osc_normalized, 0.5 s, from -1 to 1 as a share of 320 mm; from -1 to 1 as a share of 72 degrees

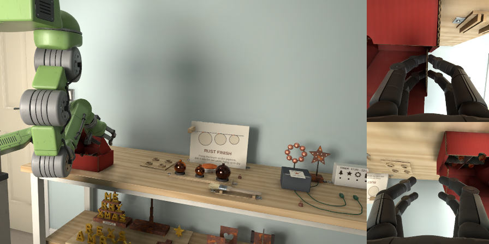R 467 -117 173, 77 1 -64, -6 100 -5, 43, tips 19 -30 147, 18 30 146, -18 30 146, -18 -30 146. L 517 103 117, 93 2 -36, -2 100 -1, 0, tips 18 5 146, 18 -8 146, -18 -7 146, -18 5 146. Base. Camera -642 -819 477, 95 28 -16, 29 -96 5

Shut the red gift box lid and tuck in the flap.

[0.009, 0.033, 0.221, -0.371, -0.033, 0.357, 0.31, 0.000, 0.000, 0.000, 0.000, 0.000, 0.000, 0.000, 0.000, 0.000, 0.000, 0.000, 0.000, -0.001, -0.001, 0.000, 0.000, 0.000, 0.000, 1.00, 0.000, 0.000, 0.000, 0.000, 0.000, 0.000, 0.000, 0.000, 0.000, 0.000, 0.000, 0.000, 0.000, 0.000, 0.000]
